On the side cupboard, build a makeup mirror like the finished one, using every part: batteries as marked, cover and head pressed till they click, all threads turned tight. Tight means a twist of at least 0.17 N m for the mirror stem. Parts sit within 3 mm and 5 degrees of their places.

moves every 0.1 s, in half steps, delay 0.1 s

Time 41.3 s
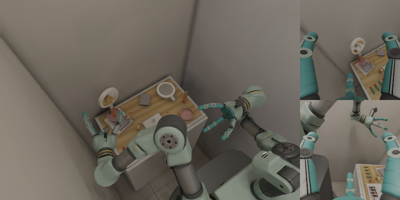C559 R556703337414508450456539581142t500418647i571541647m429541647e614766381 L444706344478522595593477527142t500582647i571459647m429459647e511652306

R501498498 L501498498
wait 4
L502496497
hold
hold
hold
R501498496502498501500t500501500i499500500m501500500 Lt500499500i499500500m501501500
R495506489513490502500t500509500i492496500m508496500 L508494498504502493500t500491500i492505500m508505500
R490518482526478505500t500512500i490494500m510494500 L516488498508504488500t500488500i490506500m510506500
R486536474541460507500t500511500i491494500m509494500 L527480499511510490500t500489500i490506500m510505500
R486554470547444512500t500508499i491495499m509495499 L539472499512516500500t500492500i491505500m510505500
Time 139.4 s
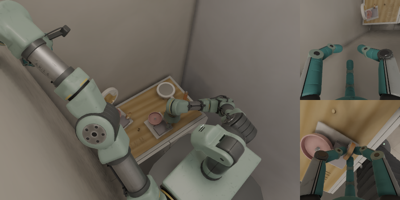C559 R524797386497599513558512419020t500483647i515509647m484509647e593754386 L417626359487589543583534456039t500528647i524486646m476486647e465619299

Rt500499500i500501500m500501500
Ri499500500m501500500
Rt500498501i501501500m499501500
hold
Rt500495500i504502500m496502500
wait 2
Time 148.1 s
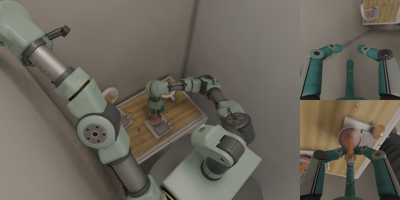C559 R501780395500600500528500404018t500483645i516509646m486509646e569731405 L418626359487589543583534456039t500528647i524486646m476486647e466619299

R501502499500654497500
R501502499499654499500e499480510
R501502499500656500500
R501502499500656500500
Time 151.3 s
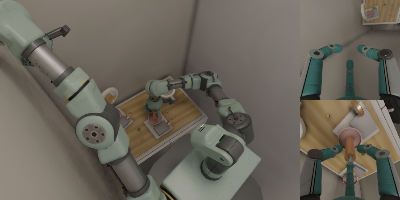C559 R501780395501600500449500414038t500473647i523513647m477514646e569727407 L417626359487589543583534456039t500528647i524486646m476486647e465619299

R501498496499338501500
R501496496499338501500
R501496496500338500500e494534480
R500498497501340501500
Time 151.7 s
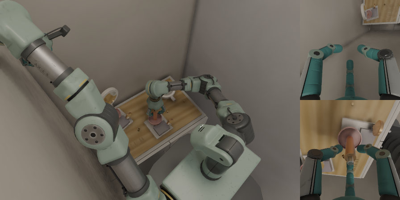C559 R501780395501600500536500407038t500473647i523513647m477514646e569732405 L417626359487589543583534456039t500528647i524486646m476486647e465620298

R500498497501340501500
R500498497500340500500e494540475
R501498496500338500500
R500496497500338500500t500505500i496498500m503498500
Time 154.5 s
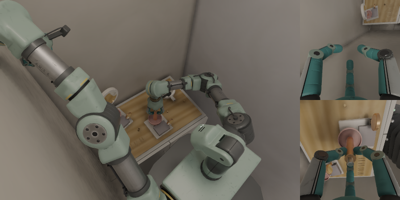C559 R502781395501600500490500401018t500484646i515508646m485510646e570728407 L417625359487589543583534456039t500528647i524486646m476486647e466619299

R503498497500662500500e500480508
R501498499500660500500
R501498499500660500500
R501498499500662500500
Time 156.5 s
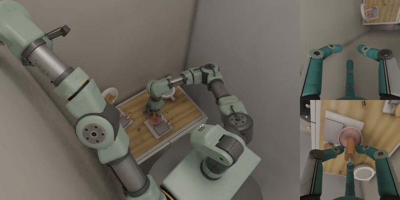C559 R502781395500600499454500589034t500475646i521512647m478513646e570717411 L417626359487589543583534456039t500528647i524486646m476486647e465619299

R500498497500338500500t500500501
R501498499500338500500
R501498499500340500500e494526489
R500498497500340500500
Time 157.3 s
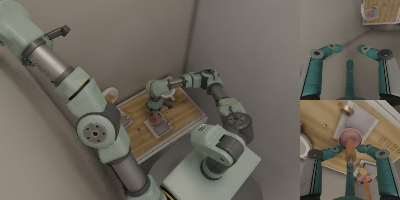C559 R502781395501600499424500435038t500473647i523513647m477514646e570724408 L417626359487589543583534456039t500528647i524486646m476486647e466619299

R500498497500338500500
R500498497501340501500
R500498497501340501500e494532483
R500498497500338500500
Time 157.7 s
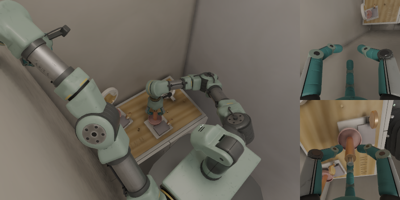C559 R502780395501600500503500400038t500473647i523513647m477514646e570729406 L417626359487589543583534456039t500528647i524486646m476486647e465619299

R499498496500338500500e493538479
R500496497500338500500
R500496497500340500500
R501496496500338500500e494536477
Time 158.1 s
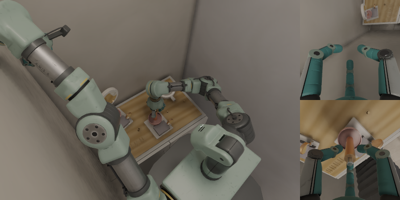C559 R501781395501600501580500440038t500473647i523513647m477514646e569734404 L417626359487589543583534456039t500528647i524486646m476486647e466619299

R500496497500338503500
R501498496499338501500t500506500i495497500m503498501
R500498497499340501500e492540472
R500498497500366500500t500506500i495497500m504497500
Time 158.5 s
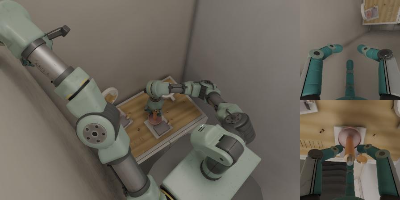C559 R502780395500600501597500525036t500474647i522513647m477513646e569739400 L417626359487589543583534456039t500528647i524486646m476486647e466619299

R500498497501414501500t500506500i495497500m505497500
Rt500506500i495497500m505497500
Rt500501500i495497500m505497500
Rt500499499i499499499m503498499
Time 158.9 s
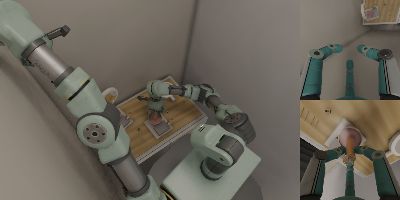C559 R501781395499600500567500575023t500481647i517510647m482510647e569743397 L417626359487589543583534456039t500528647i524486646m476486647e466619299

Rt500512495i487492493m513493493
R501498499500508500500t500522488i476485483m524487484
R500498497500550500500t500523488i474485482m525486483
R501500499501598499500t500520490i477486485m522487486e500482514
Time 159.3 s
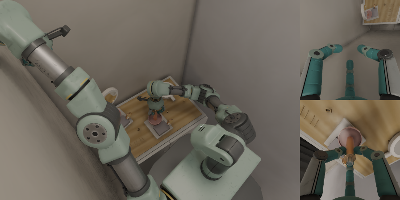C559 R501781395499600500566500575019t500483647i515509647m485509646e569743397 L417626359487589543583534456039t500528647i524486646m476486647e466619299

R501498499501634499500i477486485
R501500499500652500500
R501498499500658500500m521486486e500470520
R501500499500662500500t500522488i474485482m524484483
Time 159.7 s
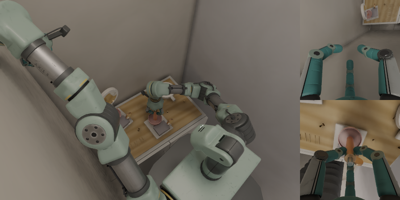C559 R501781395500600501597500523019t500483646i515508646m485510646e569739400 L417626359487589543583534456039t500528647i524486646m476486647e465619299

R501498499500662500500t500524486i471483478m527482480
R501498499500662500500t500526484i468482475m529481477e497470517
R501498499500662500500i469482476
R501498499499662499500t500526485
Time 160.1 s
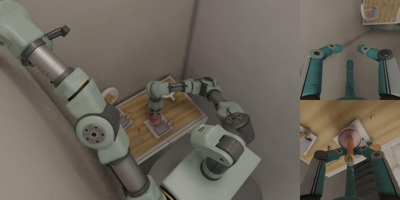C559 R501781395500600501579501438018t500483646i515508646m485510646e570734404 L417626359487589543583534456039t500528647i524486646m476486647e465619299

R501498499499662499500e496474513
R501498499500660500500
R501498499501660499500
R501498499501662499500e497476511
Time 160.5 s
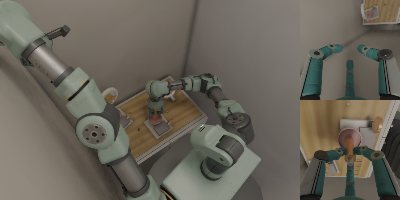C559 R502781395501600500501500400018t500484646i515509646m485510646e570729406 L417626359487589543583534456039t500528647i524486646m476486647e466619299

R501498499500662500500
R501498499500662500500
R501498499500662500500e500480508
R501498499500662500500
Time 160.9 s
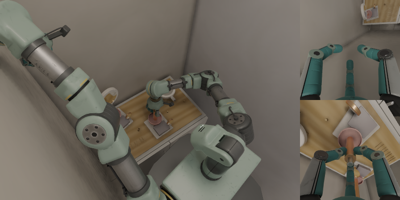C559 R502781395500600500423500437018t500484646i515509646m485510646e570725408 L417626359487589543583534456039t500528647i524486646m476486647e466619299

R501498499500662500500m528479477
R501498499500662500500
R501498499500662500500e497484506
R501498499500662500500
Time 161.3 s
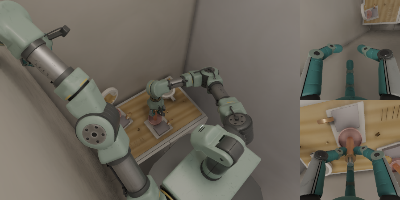C559 R502781395500600499402500521018t500484646i515508646m485510646e570721410 L417626359487589543583534456039t500528647i524486646m476486647e466619299

R501498499500662500500
R501498499500660500500
R501498499500660500500
R501498499501652499500t500520489i475486483m522484484e493486504
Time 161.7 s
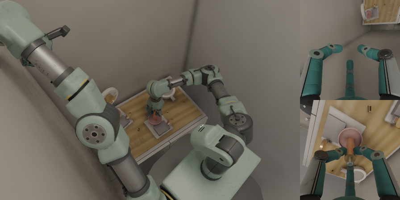C559 R501781394499600499455500590018t500484646i515508646m485509646e570718411 L417626359487589543583534456039t500528647i524486646m476486647e466619299

R503496500501612499500t500507497i491495496m508494496
R501494499500556500500t500499500i500501500m499500500
R501494499500476500500t500498500i501501500m498501500
R501496499500410500500t500498500i502502500m497502500
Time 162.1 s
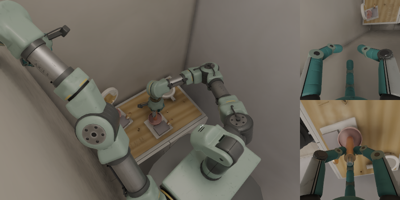C559 R501781395499600500521500598021t500481647i516508647m485510646e570715412 L417626359487589543583534456039t500528647i524486646m476486647e465619299

R501496499500366500500t500497499i503502499m497502499
R500496497500348500500t500493499i507504499m494503500e497524492
R500496497500342500500i506504500
R501498496500340500500
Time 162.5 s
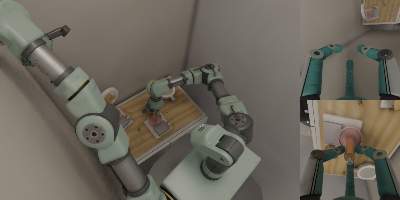C559 R502781395499600500463500593030t500477646i520511646m481512646e570717411 L417626359487589543583534456039t500528647i524486646m476486647e465619299

R500498497500338500500t500499501
R500498497500338500500e496526490
R500496497499338501500
R500498497500338500500
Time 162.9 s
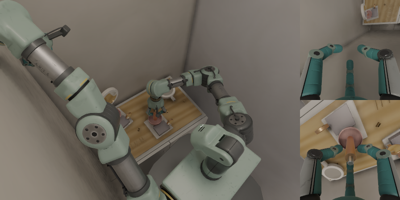C559 R502781395500600499405500530038t500473647i524514646m477513646e570721410 L417626359487589543583534456039t500528647i524486646m476486647e466619299

R500498497500338500500
R500498497500340500500e493528487
R500496497500340500500
R500496497500338500500
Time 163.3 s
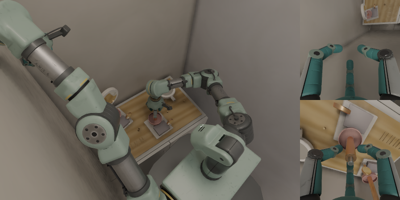C559 R502781395501600499417500444038t500473647i524514646m477513646e570724408 L417626359487589543583534456039t500528647i524486646m476486647e466619299

R500498497500338500500e494530486
R500498497500338500500
R501498496500340500500
R500496497500340503500e497532483
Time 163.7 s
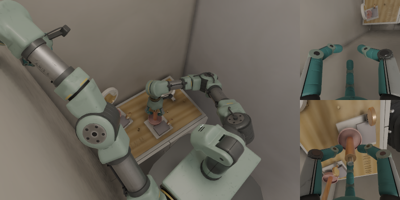C559 R502781395501600500492500400038t500473647i524514646m477513646e570729406 L417626359487589543583534456039t500528647i524486646m476486647e466619299

R500496497499338501500
R500496497500338500500e496536479
R501498496501338501500
R501498496501338501500
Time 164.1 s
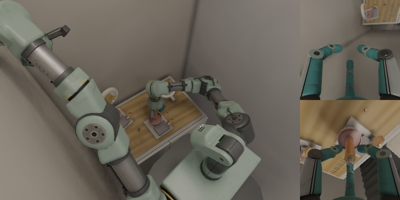C559 R501781395501600500573500432038t500473647i524514646m477513646e570733404 L417626359487589543583534456039t500528647i524486646m476486647e466619299

R501498496499338501500e494538477
R500496497500340500500t500505499i497498500m503498500
R500498497500340500500t500506499i496498500
R500496497501348501500t500505500i496498500m503498500e489538472
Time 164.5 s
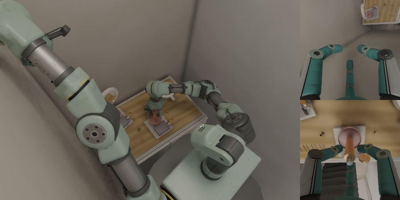C559 R502781395500600500599500514037t500474647i523514646m478513646e569739400 L417626359487589543583534456039t500528647i524486646m476486647e465619299

R500498497500388500500t500504500i496497500m503498500
R501498499500436500500t500504500i496497500m503498500
Rt500505500i496497500m503498500
Rt500499500i496498500m503498500
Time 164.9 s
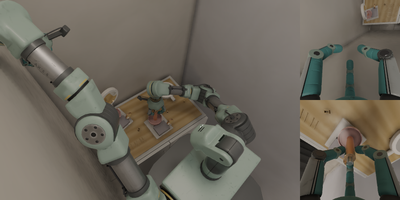C559 R501781395499600500568500574026t500480646i518510647m482511646e568744397 L417626359487589543583534456039t500528647i524486646m476486647e465619299

Rt500499500i496498500m503498500
Rt500502499i499499499m501500500
R500498497500528500500t500513495i486492492m513493493
R500500497500574500500t500523489i475486483m524486484
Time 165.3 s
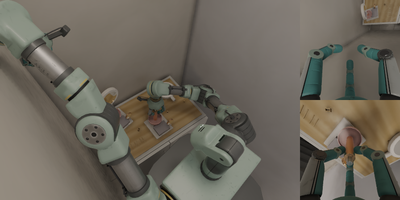C559 R502781395499600500565500576022t500481647i516509647m483509647e568744397 L417626359487589543583534456039t500528647i524486646m476486647e465619299

R501500499500620500500t500527485i469483476m530482477e501478516
R501498499501646499500t500525485
R501498499501656499500
R503498500501660499500e500470520
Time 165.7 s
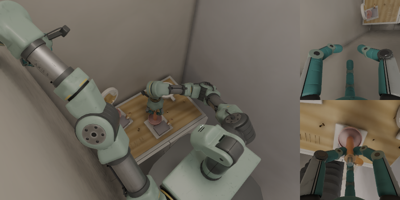C559 R501781395500600500597500523018t500483646i515508646m485509645e569741399 L417626359487589543583534456039t500528647i524486646m476486647e465619299

R503498500501662499500
R503498500501662499500
R503498500501662499500e500472517
R503498500500662500500
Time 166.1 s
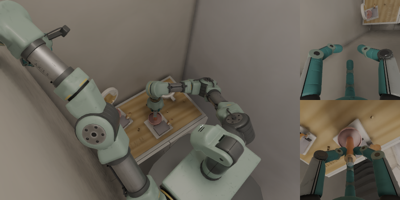C559 R501781395501600501579500438018t500484646i515508646m485509645e570735403 L417626359487589543583534456039t500528647i524486646m476486647e466619299

R503498500500662500500
R503498500501662499500e499474513
R503498500501662499500
R503498497501662499500
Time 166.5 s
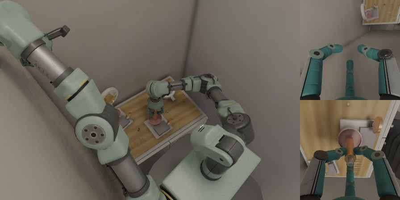C559 R502781395501600500501500400018t500484646i515509646m485509645e570730406 L417626359487589543583534456039t500528647i524486646m476486647e465619299

R503498497500660500500i469484477e499478510
R503498500500660500500
R503498500500662500500
R501498499501662499500
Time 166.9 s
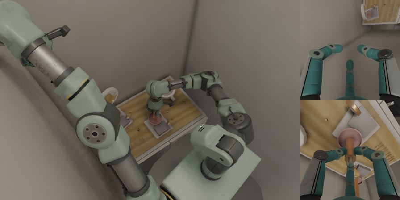C559 R502781395500600499423500436018t500484645i515509646m485510645e570726408 L417626359487589543583534456039t500528647i524486646m476486647e466619299

R501498499501662499500e497480508
R501498499500662500500
R501498499500662500500
R501498499500662500500
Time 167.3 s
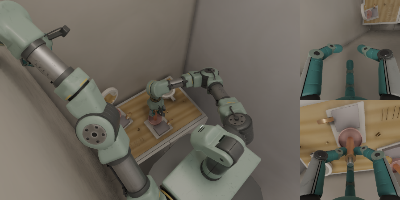C559 R502782395500600499402500521018t500484645i515509646m485510645e570722409 L417626359487589543583534456039t500528647i524486646m476486647e466619299

R501498499500662500500i469485478m529482478e497484506
R503498500500662500500
R503498500500660500500
R503498500500660500500
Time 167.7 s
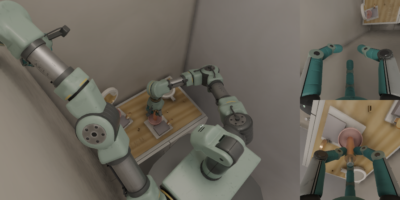C559 R501782394499600500456500590018t500484645i515509646m485510645e570719410 L417626359487589543583534456039t500528647i524486646m476486647e466619299

R503496500500634500500t500513494i483492491m516490491
R503496500500588500500t500501500i499500500m501500500
R503494500500518500500t500499500i501501500m499501500e496502499
R503496500500444500500t500498499i501502500m498501500
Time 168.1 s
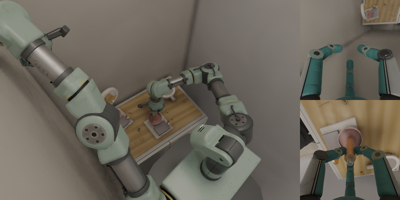C559 R501781395499600500522500598021t500482647i517509646m484510646e570715412 L417626359487589543583534456039t500528647i524486646m476486647e466619299

R501496499500390500500t500498499i502502500m497502500
R500496497500362500500t500494499i505504499m494503500
R500496497500352500500t500493500i505503500e497524492
R500496497500350500500
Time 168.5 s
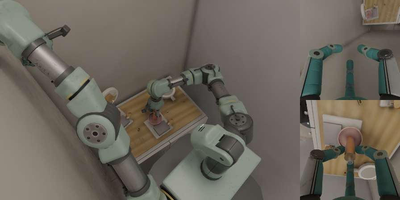C559 R502781395499600499467500594031t500477646i520512646m480512646e571717411 L417626359487589543583534456039t500528647i524486646m476486647e466619299

R500498497500348500500t500498501i502501501m497501501
R500498497500348500500
R500498497500346500500e494524491
R500498497500346500500i501500500
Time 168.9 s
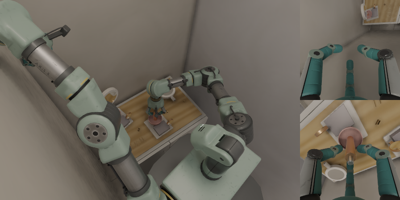C559 R502781395500600499408500538038t500473647i523513647m477514647e571720410 L417626359487589543583534456039t500528647i524486646m476486647e466619299

R500498497500348500500
R500496497500348500500e494526489
R500496497500348500500
R500496497499348501500
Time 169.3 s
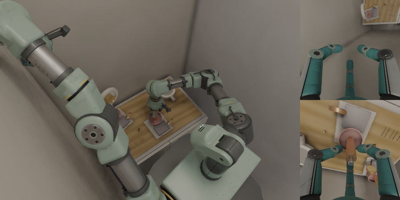C559 R502781395501600499410500456038t500473647i523513647m477514647e570724409 L417626359487589543583533456039t500528647i524486646m476486647e465620298

R500498497499348501500
R500498497500348500500e494528486
R500498497501348501500
R501496496501348501500
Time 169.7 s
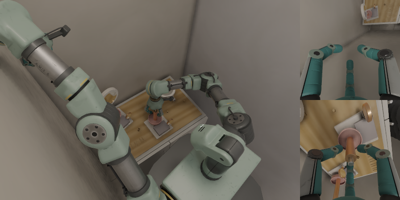C559 R502781395501600499474500404038t500473647i524513647m477514647e570728407 L417626359487589543583534456039t500528647i524486646m476486647e466619299

R501496496501348501500e496530484
R501496496500346500500
R500498497500346500500t500505500i495497500m504497500
R500498497500348500500e494532480
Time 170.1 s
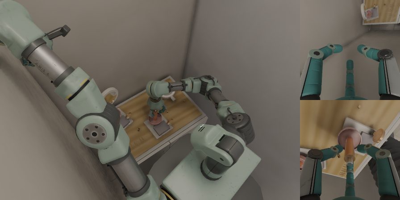C559 R502781395501600500555500417038t500473647i523513647m477514647e570732405 L417626359487589543583534456039t500528647i524486646m476486647e466619299

R500498497500374500500t500505500i495497500m505497500
R500496497500418500500t500505500i495497500m505497500
Rt500505500i495497500m505497500
Rt500505500i495497500m505497500
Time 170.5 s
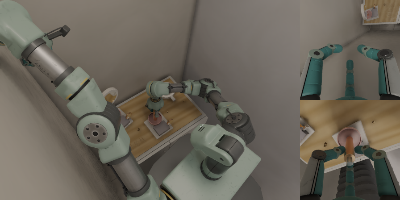C559 R502781395501600501594500467024t500480647i517510647m482510647e570736402 L417626359487589543583534456039t500528647i524486646m476486647e466619299

Rt500500499i495497500m501500500
Rt500507497i492496496m509495496
R501500496500508500500t500517491i480489487m521488487
R500504497500544500500t500521489i477487483m525486483
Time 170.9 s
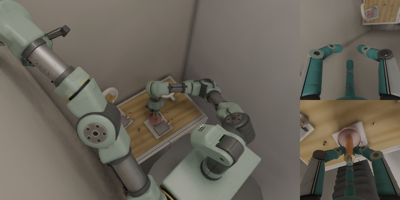C559 R502781395501600501595500470021t500481647i514508647m483509647e570736402 L417626359487589543583534456039t500528647i524486646m476486647e466619299

R500506497500586500500t500519490e499496504
R500506497500618500500t500520490i476487484m525485484
R501506496501634499500t500522488i473486481m526482481
R500506497501640499500t500524486i470484478m528481478e499482510
